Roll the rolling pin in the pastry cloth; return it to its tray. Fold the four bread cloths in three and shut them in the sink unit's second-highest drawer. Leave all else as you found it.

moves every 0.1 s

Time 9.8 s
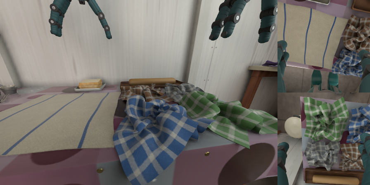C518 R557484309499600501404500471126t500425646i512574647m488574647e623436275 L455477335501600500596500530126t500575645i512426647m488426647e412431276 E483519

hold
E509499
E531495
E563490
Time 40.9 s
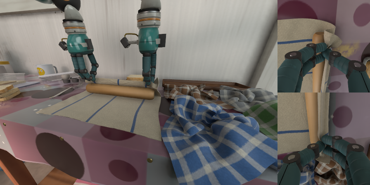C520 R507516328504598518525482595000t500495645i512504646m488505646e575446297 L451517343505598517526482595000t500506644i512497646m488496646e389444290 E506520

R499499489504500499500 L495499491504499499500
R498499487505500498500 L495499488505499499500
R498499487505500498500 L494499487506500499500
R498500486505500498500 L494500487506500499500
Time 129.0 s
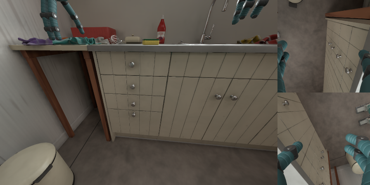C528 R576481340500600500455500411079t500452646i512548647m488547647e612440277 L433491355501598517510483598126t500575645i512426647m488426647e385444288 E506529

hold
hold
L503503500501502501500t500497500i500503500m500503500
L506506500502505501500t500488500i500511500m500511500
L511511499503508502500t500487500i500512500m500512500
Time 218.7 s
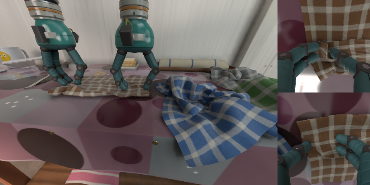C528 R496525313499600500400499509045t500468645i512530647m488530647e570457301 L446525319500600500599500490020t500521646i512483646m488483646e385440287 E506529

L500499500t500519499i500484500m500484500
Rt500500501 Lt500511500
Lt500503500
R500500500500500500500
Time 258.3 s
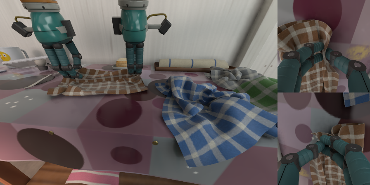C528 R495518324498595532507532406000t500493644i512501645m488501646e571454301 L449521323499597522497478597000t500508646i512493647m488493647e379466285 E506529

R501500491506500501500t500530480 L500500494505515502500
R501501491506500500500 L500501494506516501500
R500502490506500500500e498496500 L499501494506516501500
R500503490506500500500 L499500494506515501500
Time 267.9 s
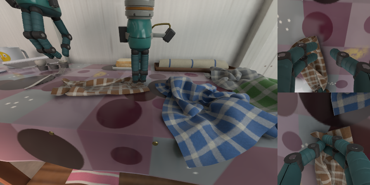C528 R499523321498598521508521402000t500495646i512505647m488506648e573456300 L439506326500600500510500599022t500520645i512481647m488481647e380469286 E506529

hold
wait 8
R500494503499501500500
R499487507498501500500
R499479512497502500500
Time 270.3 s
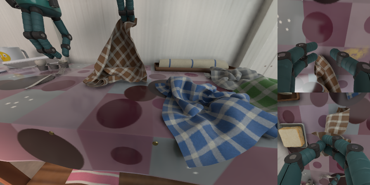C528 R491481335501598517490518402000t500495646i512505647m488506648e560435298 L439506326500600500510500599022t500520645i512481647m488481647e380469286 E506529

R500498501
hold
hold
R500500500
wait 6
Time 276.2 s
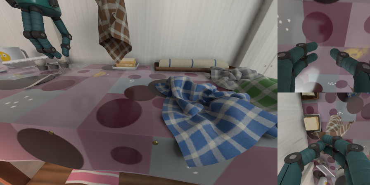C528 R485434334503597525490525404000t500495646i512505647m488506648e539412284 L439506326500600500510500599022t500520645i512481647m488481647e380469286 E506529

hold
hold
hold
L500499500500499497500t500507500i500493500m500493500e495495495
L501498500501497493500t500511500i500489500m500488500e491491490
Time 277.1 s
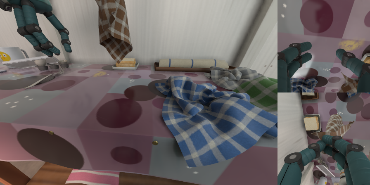C528 R485434334503597525490525404000t500495646i512505647m488506648e539412284 L440503326525597504500495600044t500531645i512470647m488470647e373463277 E506529

L503494499503493483500e484488472
R500499500 L502493499503494484500
L502494498502494484500
L503495499502494483500
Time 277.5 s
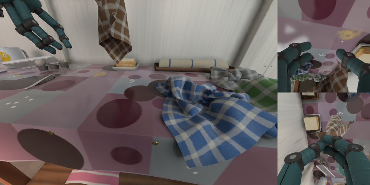C528 R485434334503597525490525404000t500495646i512505647m488506648e539412284 L442501326544589511491493599045t500532645i512470647m488470647e367457265 E506529

L503495499503494483500
L503494498503494483500
L503494498502494484500
L503495500502493484500
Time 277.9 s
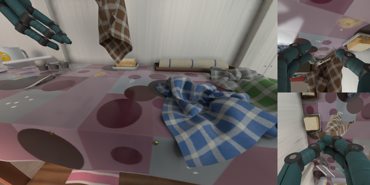C528 R485434334503597525490525404000t500495646i512505647m488506648e539412284 L444498325563575518480493598045t500532645i512470647m488470647e366442253 E506529

L503495501503493484500
L503495500503493483500
L504494499503494483500
L504495499503494484500
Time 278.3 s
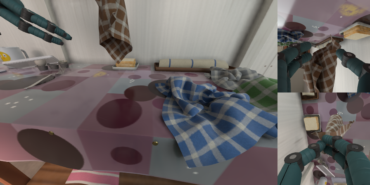C528 R485434334503597525490525404000t500495646i512505647m488506648e539412284 L446495325579554530468495594045t500532645i512470647m488470647e368432248 E506529

L504495499503494484500
L504495499502494484500
L504496499502496487500
L503498499501497492500
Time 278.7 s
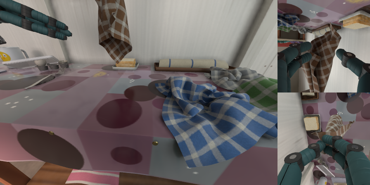C528 R485434334503597525490525404000t500495646i512505647m488506648e539412284 L448493325585536538460500592045t500532645i512470647m488470647e367435247 E506529

L501499500501498496500
hold
hold
hold
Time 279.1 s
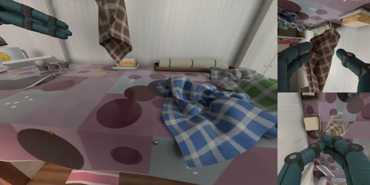C528 R485434334503597525490525404000t500495646i512505647m488506648e539412284 L448493325586534539458500591045t500532645i512470647m488470647e366435246 E506529

R500500500500502500500
R500500500500503500500
R500500500501504501500
R500500500501505502500
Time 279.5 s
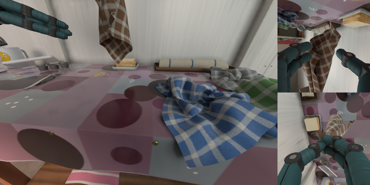C528 R485434334503597526485526405000t500495646i512505647m488506648e539412284 L448493325586534539459500591045t500532645i512470647m488470647e366435246 E506529

R501500500500507502500
R500500500500509502500
R500500500500510503500
R501500499500512503500
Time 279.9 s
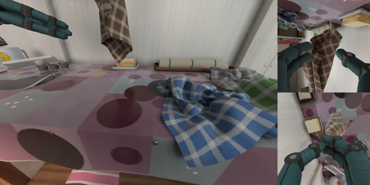C528 R485434334503597525471525408000t500495646i512505647m488506648e539412284 L448493325586534539459500591045t500532645i512470647m488470647e366435246 E506529

R501501499501514504500
R501501499501514504500
R501500500500515504500
R500500500500515504500
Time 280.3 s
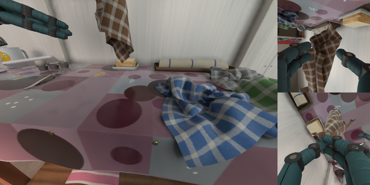C528 R485434334503597525450523417000t500495646i512505647m488505648e540412284 L448493325586534539459500591045t500532645i512470647m488470647e366435246 E506529

R500501499501515504500e501497499
R501501499501515504500
R501500499501515504500
R501500500500515504500
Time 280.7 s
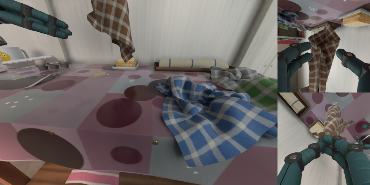C528 R486434333503597526431521431000t500496646i512505647m488505647e541412284 L448492325586534539459500591045t500532645i512470647m488470647e366435246 E506529

R501500500500514504500
R501500500501514504500
R501500500501515504500
R501501499500515504500
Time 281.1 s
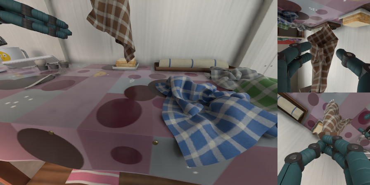C528 R486434333503597526416516448000t500496646i512505647m488504647e542412284 L448492325586534539459500591045t500532645i512470647m488470647e366435246 E506529

R500501499500515504500
R501500500501515504500e501497499
R501500500501515504500
R501500499501515504500
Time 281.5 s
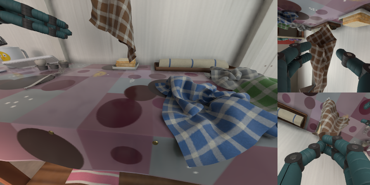C528 R486434333503597526407512466000t500496646i512505647m488504647e542411284 L448492325586534539459500591045t500532645i512470647m488470647e366435246 E506529

R500500499500515504500
R501500500500514504500
R501501499501514503500
R501501499501513503500
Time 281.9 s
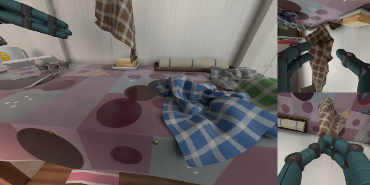C529 R487434333503597526401507487000t500496646i512505647m488504647e543411284 L448492325586534539459500591045t500532645i512470647m488470647e366435246 E506529

R500500500500511503500
R500500500500509503500e501497498
R500500500500508502500
R501500500500506502500
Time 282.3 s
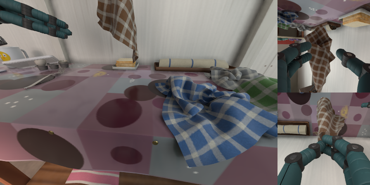C528 R487434333503597525400502503000t500496646i512505647m488503647e543410283 L448492325586534539459500591045t500532645i512470647m488470647e366435246 E506529

R500501500500504501500
R500500500500503501500
hold
hold
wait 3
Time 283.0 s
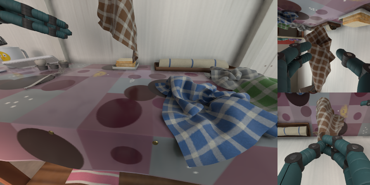C528 R487434332503597525400501507000t500496646i512505647m488503647e543410283 L448492325586534539459500591045t500532645i512470647m488470647e366435246 E506529

L502497503500503500500t500498500i500502500m500502500
L504493508500507500500t500488497i500509498m500509498
L505489514500511500500t500497500i500503500m500503500
L506486517499514501500t500488497i500510498m500510498
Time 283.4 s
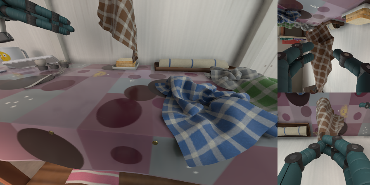C528 R487434332503597525400501507000t500496646i512505647m488503647e543410283 L450490328589534530468500595033t500525644i512475646m488475646e366439250 E506529

L507484519499515501500t500503502i500498501m500498501
L508483520500515501500
L509484520500515502500
L510486519500515502500t500503500
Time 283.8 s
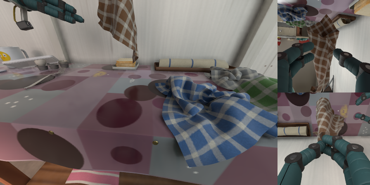C528 R487434332503597525400501507000t500496646i512505647m488503647e543410283 L453482336593536509491500600036t500527646i512474647m488474647e367454264 E506529

L513490516500513501500
L516495513500510501500
L519499510500508500500
L520502507500506500500
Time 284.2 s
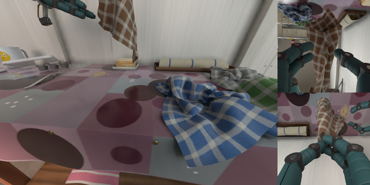C528 R487434332503597525400501507000t500496646i512505647m488503647e543410283 L459480341593537493507500600037t500528645i512473647m488474647e374463278 E506529

L519505503500503500500
L517506500
L516506498
L515505498e503500504
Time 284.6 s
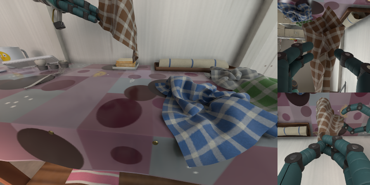C528 R487434332503597525400501507000t500496646i512505647m488503647e543410283 L467482342592537490510500599038t500528645i512473647m488473647e377466283 E506529

L512505499
L508503499
L504501499
hold
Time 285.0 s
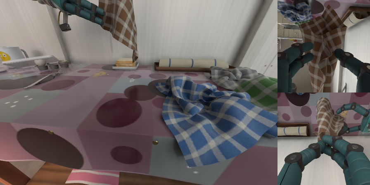C528 R487434332503597525400501507000t500496646i512505647m488503647e543410283 L471483342592537491510500600038t500528645i512473647m488473647e378466284 E506529

hold
Lt500496500i500504500m500505500
Li500505500
Lt500496500i500505500m500506500
Lt500496500i500505500m500506500
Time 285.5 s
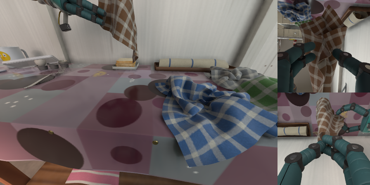C528 R487434332503597525400501507000t500496646i512505647m488503647e543410283 L471483342592537491510500600030t500524645i512477647m488478647e378466284 E506529

Lt500496500i500505500m500506500
Lt500496500i500505500m500506500
Lt500496500i500505500m500506500
Lt500496500i500505500m500506500
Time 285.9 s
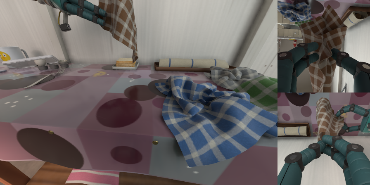C528 R487434332503597525400501507000t500496646i512505647m488503647e543410283 L471483342592537491510500600019t500520645i512483647m488485647e378466284 E506529

Lt500496500i500505500m500506500
Lt500496500i500505500m500506500
Lt500496500i500505500m500506500
Lt500496500i500505500m500506499
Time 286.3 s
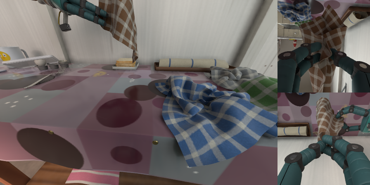C528 R487434332503597525400501507000t500496646i512505647m488503647e543410283 L471483342592537491510500600008t500515645i512489647m488492647e378466284 E506529

Lt500496500i500505500m500506499
Lt500496500i500505500m500506500
Lt500496500i500505500
Lt500496500i500506500m500503500
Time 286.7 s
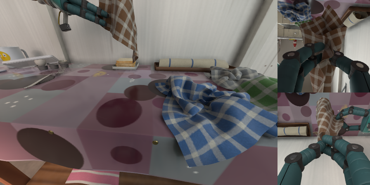C528 R487434332503597525400501507000t500496646i512505647m488503647e543410283 L471483342592537491510500600000t500511645i512494647m488497647e378466284 E506529

Lt500495500i500506500
Lt500494500
Lt500498499i500502499
Lt500485493i500513494m500513494
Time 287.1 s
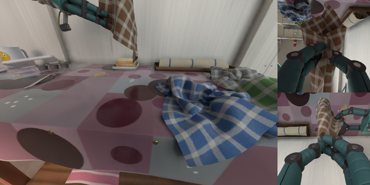C528 R487434332503597525400501507000t500496646i512505647m488503647e543410283 L471483342592537491510500600000t500509647i512496648m488497648e378466284 E506529

Lt500474484i500523487m500522488
Lt500466476i500529482m500528482
Lt500467477
hold
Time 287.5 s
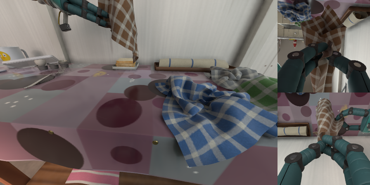C528 R487434332503597525400501507000t500496646i512505647m488503647e543410283 L471483342592537491510500600000t500507645i512499647m488500647e378466284 E506529

hold
hold
hold
hold
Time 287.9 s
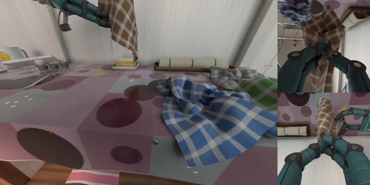C528 R487434332503597525400501507000t500496646i512505647m488503647e543410283 L471483342592537491510500600000t500507645i512499647m488500646e378466284 E506529

hold
hold
hold
hold
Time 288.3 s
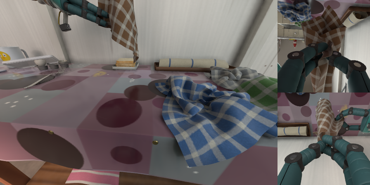C528 R487434332503597525400501507000t500496646i512505647m488503647e543410283 L471483342592537491510500600000t500507645i512499647m488500646e378466284 E506529

hold
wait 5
R501501500 L499499500500500502500
R503503500 L497498500501500504500
R505505500499501500500 L494495500501501507500
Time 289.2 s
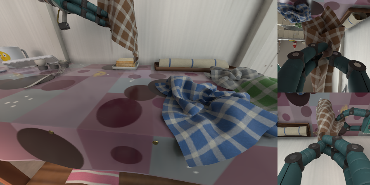C528 R487435332503597525400501507000t500496646i512505647m488503647e544410284 L470483342591540491510500600000t500507645i512499647m488500647e378465284 E506529

R506507500498501500500 L492493499501501510500
R507509500497500501500 L490491499502500513500
R508510500497500501500 L488490498502500515500
R509510501497501500500 L488489499501500516500
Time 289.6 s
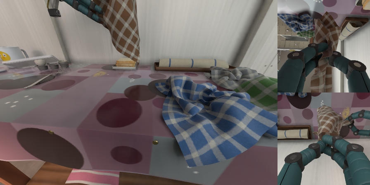C528 R490439332502598521400501507000t500496646i512505647m488503647e548412286 L466480341582556492510500599000t500507645i512500646m488500647e378458284 E506529

R508510501497501500500 L488489499501500516500i500526484
R508511500497500501500 L488490499502500516500
R509511500496500501500 L488489499502501516500t500469479
R508510500496501500500 L490489499502501516500
